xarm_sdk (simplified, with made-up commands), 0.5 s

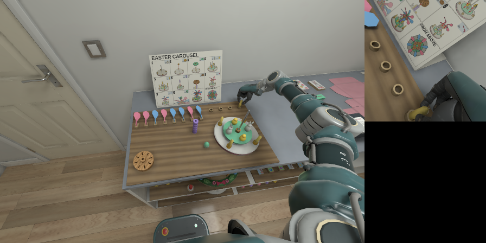R 658 -454 63, 0 -1 -100, 87 50 0, 1, tips 15 36 124, 16 60 125, 7 43 73, -10 40 64, -21 39 58. Base. Camera 129 -17 620, 61 -9 -79, -15 -99 0
arm.set_servo_cartesian([658.0, -453.8, 62.9, -179.8, 0.4, 119.7])
arm.set_gripper_position(8)
arm.move_thumb(15.2, 35.8, 124.3)
arm.move_index(15.7, 60.1, 125.1)
arm.move_middle(6.6, 43.3, 72.7)
arm.move_ring(-9.6, 40.0, 64.2)
arm.move_little(-21.3, 39.0, 57.9)
base.move(0.0, 0.0, 0.0)

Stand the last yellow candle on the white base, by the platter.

arm.set_servo_cartesian([647.5, -450.6, 92.4, -179.8, 0.4, 119.7])
arm.set_gripper_position(0)
arm.move_thumb(16.2, 47.0, 120.4)
arm.move_index(17.7, 49.1, 122.1)
arm.move_middle(6.6, 43.4, 66.9)
arm.move_ring(-9.5, 40.0, 58.4)
arm.move_little(-20.7, 39.9, 53.3)
base.move(-0.2, 0.0, 0.0)
